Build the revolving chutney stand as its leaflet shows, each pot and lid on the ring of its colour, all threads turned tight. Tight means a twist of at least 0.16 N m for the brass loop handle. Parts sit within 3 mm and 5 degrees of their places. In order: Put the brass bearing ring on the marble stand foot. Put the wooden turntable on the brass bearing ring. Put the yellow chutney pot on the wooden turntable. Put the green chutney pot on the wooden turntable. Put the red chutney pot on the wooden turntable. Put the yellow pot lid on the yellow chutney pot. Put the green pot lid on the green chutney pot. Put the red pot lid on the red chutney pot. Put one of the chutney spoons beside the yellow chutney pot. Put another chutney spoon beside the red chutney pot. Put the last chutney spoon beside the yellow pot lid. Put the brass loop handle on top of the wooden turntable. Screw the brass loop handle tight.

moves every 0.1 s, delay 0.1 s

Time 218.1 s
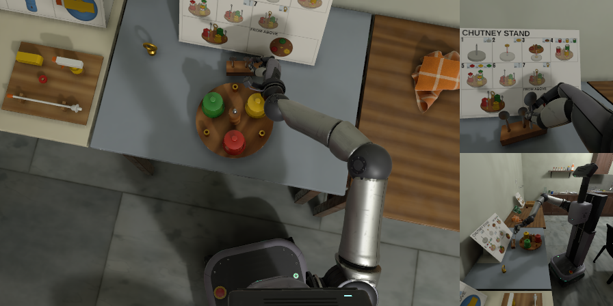C579 R511820375439567541556500583000t513531604i514546606m506537556r492535549e570754293

R471487471500482499500
R478494478500486500500
R485500485500490500500
R492503491
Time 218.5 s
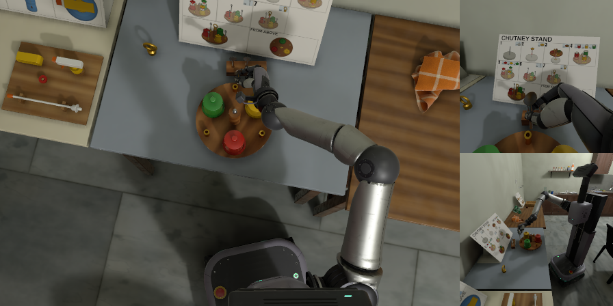C579 R502816366433568530539499592000t513531604i514546606m506537556r492535549e572749291

hold
hold
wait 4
R500500500
R500501500
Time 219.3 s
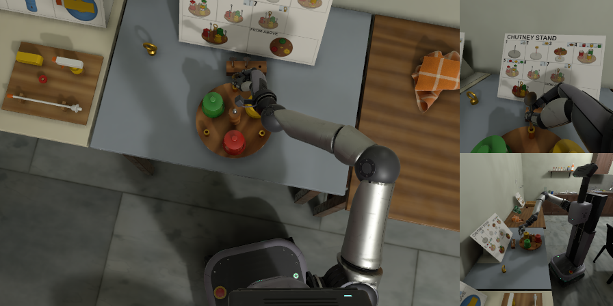C579 R500817364432568526535499594000t513531604i514546606m506537556r492535549e572750291

R500502500
R499503500
R499504499
R499505499
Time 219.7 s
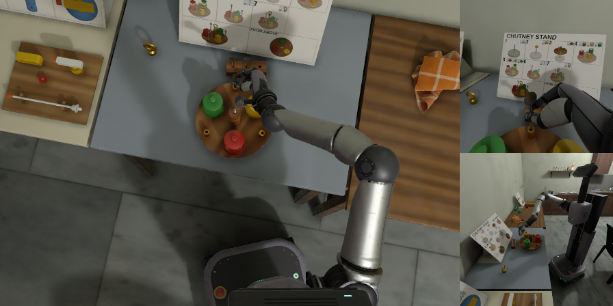C579 R500819364432568526535499594000t513531604i514546606m506537556r492535549e572750292

R499504499
hold
hold
hold
